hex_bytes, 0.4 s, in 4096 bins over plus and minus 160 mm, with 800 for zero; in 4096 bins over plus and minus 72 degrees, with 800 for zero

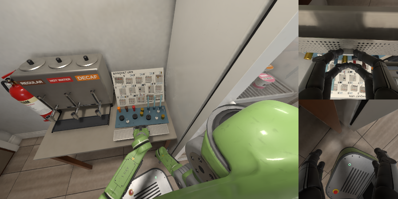R 127 1084 198, 14 99 4, 79 -9 -61, 126, tips 18 -74 147, 18 74 147, -18 74 147, -18 -74 147. L -57 699 316, -9 74 66, -99 0 -14, 22, tips 18 18 146, 18 -19 146, -18 -4 141, -18 6 142. Base. Head -26 50. Camera 1527, 0 77 64, 100 0 0

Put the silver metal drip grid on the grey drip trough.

80080080080080080000080080080080080080080080080080080080075AC108338128417F3F24800800800800800800800800800800800800800800800800800
